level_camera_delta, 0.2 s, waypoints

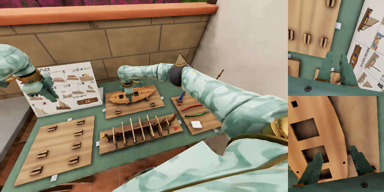R -101 521 445, 0 100 0, 24 0 -97, 55. L -451 370 311, 0 100 0, -26 0 97, 16. Base. Head -24 49. Camera 570, 0 75 66, 100 0 0

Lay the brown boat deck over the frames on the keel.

R500501500 L501500500500500500500 B500500500
